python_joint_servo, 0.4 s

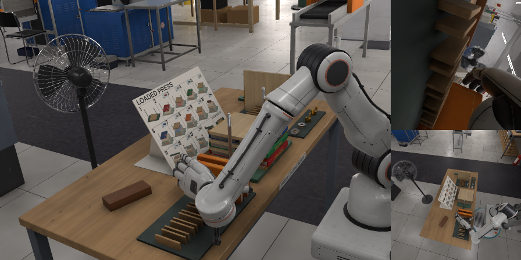R joints -54 27 113 -104 107 29, 487 166 67, 3 -95 -30, 100 3 0, 136, tips 22 -43 157, 30 175 157, 5 176 159, -18 177 153, -42 172 125. Torso joints 425. Base. Camera -136 1120 762, 53 -74 -41, -83 -56 -8
arm.servo_j([-0.949, 0.480, 1.972, -1.821, 1.862, 0.502])
arm.gripper.move(0.136)
arm.move_thumb(0.022, -0.043, 0.157)
arm.move_index(0.030, 0.175, 0.157)
arm.move_middle(0.005, 0.176, 0.159)
arm.move_ring(-0.018, 0.177, 0.153)
arm.move_little(-0.042, 0.172, 0.125)
torso.move(0.425)
base.move(0.000, 0.000, 0.000)

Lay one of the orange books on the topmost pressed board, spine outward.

arm.move_thumb(0.022, -0.030, 0.167)
arm.move_index(0.030, 0.159, 0.171)
arm.move_middle(0.005, 0.160, 0.172)
arm.move_ring(-0.018, 0.160, 0.167)
arm.move_little(-0.040, 0.157, 0.138)
